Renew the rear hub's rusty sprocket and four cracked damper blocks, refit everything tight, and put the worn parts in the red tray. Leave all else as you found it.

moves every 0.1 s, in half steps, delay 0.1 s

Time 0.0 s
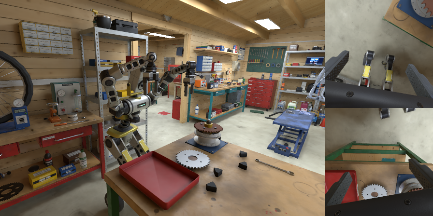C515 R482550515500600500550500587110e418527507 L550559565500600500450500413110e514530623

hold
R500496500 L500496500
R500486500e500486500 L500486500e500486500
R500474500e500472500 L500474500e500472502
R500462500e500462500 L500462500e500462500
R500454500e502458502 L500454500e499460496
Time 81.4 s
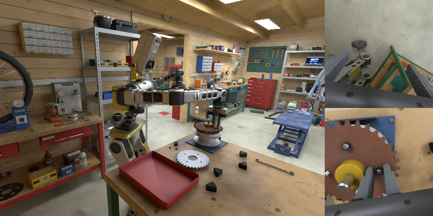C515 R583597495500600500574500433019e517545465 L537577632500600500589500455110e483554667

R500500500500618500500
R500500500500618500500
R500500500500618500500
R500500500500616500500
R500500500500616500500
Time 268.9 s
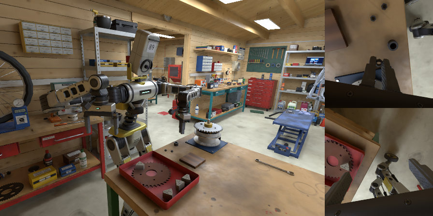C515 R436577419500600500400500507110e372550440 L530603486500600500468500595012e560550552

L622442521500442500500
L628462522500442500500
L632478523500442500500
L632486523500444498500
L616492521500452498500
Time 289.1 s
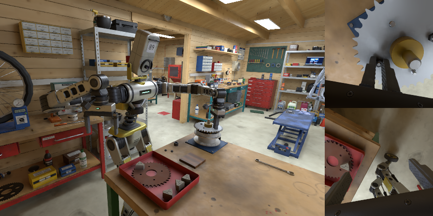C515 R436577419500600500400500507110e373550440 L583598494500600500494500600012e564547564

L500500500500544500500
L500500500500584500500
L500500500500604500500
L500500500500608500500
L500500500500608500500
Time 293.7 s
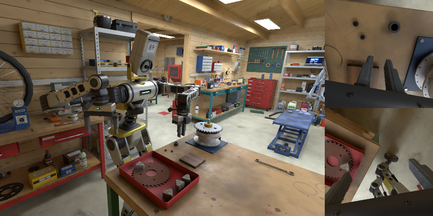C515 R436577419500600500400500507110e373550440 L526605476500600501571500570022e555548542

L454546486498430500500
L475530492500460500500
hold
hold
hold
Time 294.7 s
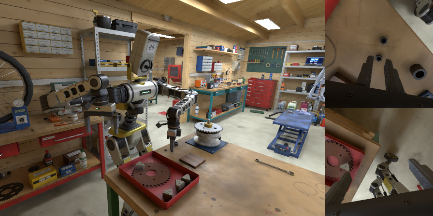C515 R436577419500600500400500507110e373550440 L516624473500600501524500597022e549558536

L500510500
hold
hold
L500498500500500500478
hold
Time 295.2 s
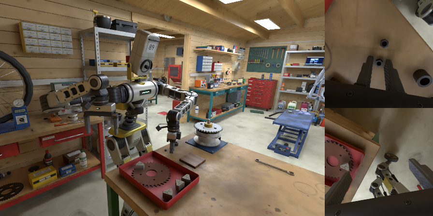C515 R436577419500600500400500507110e373550440 L516627473499600500524501597022e549560536

hold
hold
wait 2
L500496500
L500468500500494500500
L505436503500484500500
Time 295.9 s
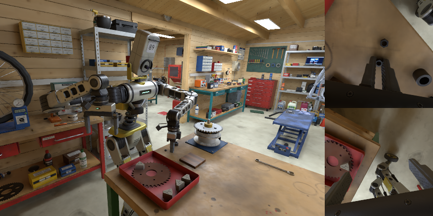C515 R436577419500600500400500507110e373550440 L516626473499600500524500597012e549560536

L533416516500462500500
Re500502500 L565410529502442500500e533446544
L588414540502434500500
L599422544502434500500
L605428546500434500500
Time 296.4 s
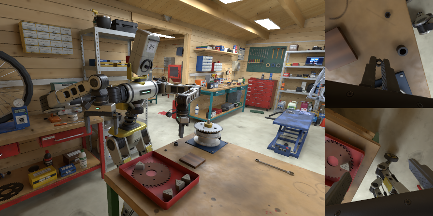C515 R436577419500600500400500507110e373550440 L528606478500600500485500599012e556548545

L607434546500436500500
L610448549502436500500
L610464549502438500500
L589482540500452500500
L561494528500468498500
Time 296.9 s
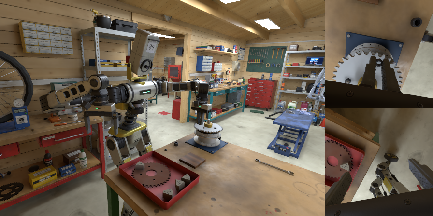C515 R436577419500600500400500507110e373550440 L560589492499600500428500570012e563541563

L532500513500482498500
hold
L500500500
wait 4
L498500498
hold
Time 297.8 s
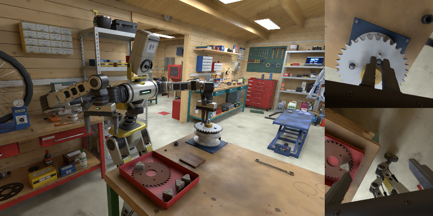C515 R436577419500600500400500507110e373550440 L565589494500600499421500561012e564541567

hold
hold
L500522502
L500540502
L500540502
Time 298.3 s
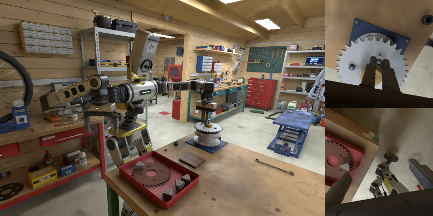C515 R436577419500600500400500507110e373550440 L565591494500600499421500561012e564541567

L500528502
L500514500
L500506500500508500500
L500504500502550500500
L500504500502594500500
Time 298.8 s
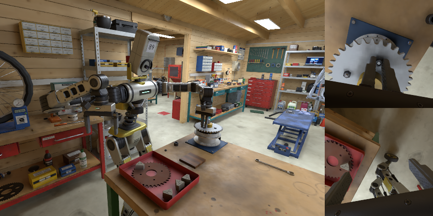C515 R436577419500600500400500507110e373550440 L565596495500600499422500563012e564544567

L500504500500614500500
L500504500500620500500
L500504500500620500500
L500504500500620500500
L500504500500620500500
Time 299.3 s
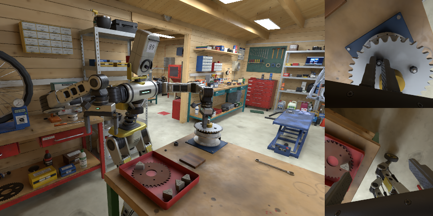C515 R436577419500600500400500507110e373550440 L565597495500600500509500600012e564545567

L500504500500622500500
L500504500500622500500
L500504500500620500500
L500504500500620500500e500498500
L500504500500620500500
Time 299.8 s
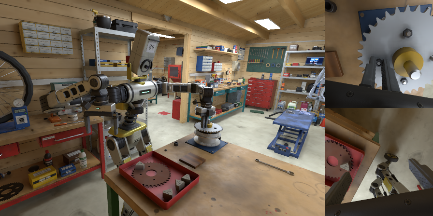C515 R436577419500600500400500507110e373550440 L565597495500600500593500536012e564546567

L500504500500620500500
L500504500500620500500
L500504500500620500500
L500504500500620500500
L500504500500620500500
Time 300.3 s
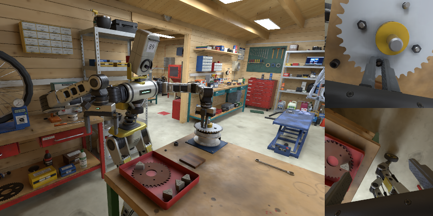C515 R436577419500600500400500507110e373550440 L565597495500600500575500433012e564546567

L500504500500620500500
L500504500500620500500
L500504500502620500500
L500504500502622500500
L500504500500622500500
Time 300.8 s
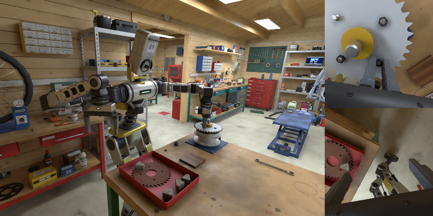C515 R436577419500600500400500507110e373550440 L565597495500600500474500403012e564547567

L500504500500620500500
L500504500500612500500
L500504500500570500500
L500502500500526500510
L500502500502506500507
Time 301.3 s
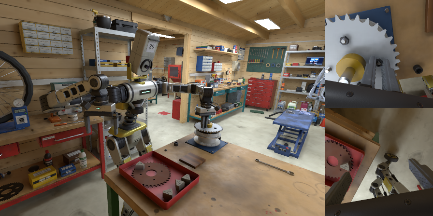C515 R436577419500600500400500507110e373550440 L565597495500600500406500466012e564547567

hold
hold
L500500500500492500500
L500500500498452500500
L500500500500408500500e500490502
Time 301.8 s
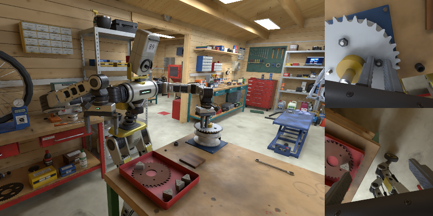C515 R436577419500600500400500507110e373550440 L565597495500600501406500466019e564547566

L500500500500386500500
L500498498500382500500
L500500500500382500500
L500500500500382500500
L500500500500384500500
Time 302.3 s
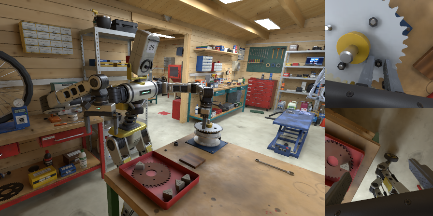C515 R436577419500600500400500507110e373551440 L565597494500600500476500403019e564546566

L500500500500384500500
L500500500500382500500
L500500500500382500500
L500500500500382500500
L500500500500382500500
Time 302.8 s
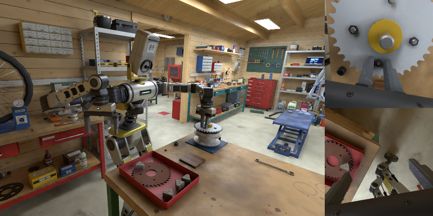C515 R436577419500600500400500507110e373551440 L565597494500600500575500434019e564546566

L500500500500382500500
L500500500500382500500
L500500500500382500500
L500500500500384500500
L500500500500384500500e500488502
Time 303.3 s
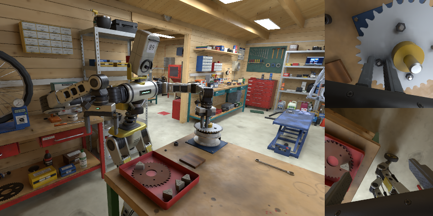C515 R436577419500600500400500507110e373551440 L565597494500600500593500536019e564546567

L500500500500382500500
L500500500500382500500
L500500502502382500500
L500500500502382500500
L500500500500382500500
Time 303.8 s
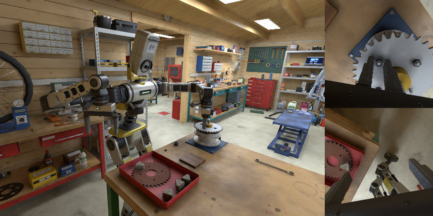C515 R436577419500600500400500507110e373551440 L565597495500600500511500599019e564544567

L500500500500384500500
L500500500500392500500
L498500500500430500500
hold
L500500500500496500500
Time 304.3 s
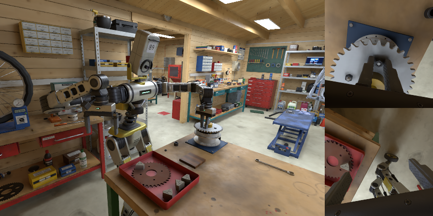C515 R436577419500600500400500507110e373551440 L565597495500600500428500570019e564544567

hold
L500500500500500500481
L500500500
hold
hold
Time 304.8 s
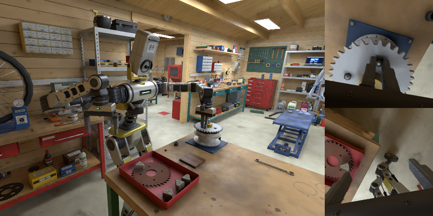C515 R436577419500600500400500507110e373551440 L565597495500600500425500566012e564544567

L500500500500508500500
L500500500500550500500
L500500500500592500500
L500500500500612500500
L500500500500618500500
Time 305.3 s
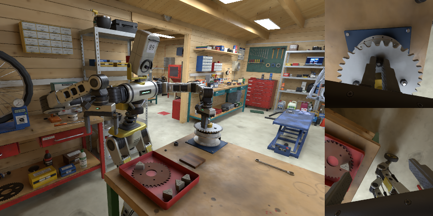C515 R436577419500600500400500507110e373551440 L565597495500600500461500592012e564545567

L500500500500618500500
L500500500500618500500
L500500500500618500500
L500500500500618500500
L500500498500616500500
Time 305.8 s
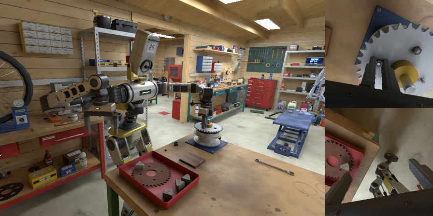C515 R436577419500600500400500507110e373551440 L565597495500600500564500577012e564546567

L500500498498616500500
L500500500498618502500
L500500500500618502500e500496500
L500500500500618500500
L500500500500618500500
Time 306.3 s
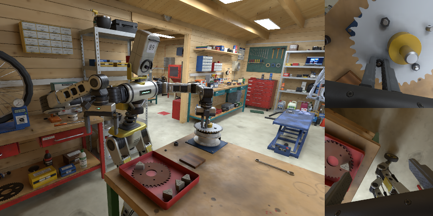C515 R436577419500600500400500507110e373551440 L565597495500600500598500479012e564546567

L500500500500618500500
L500500500500618500500
L500500500500618500500
L500500500500616500500
L500500500500616500500
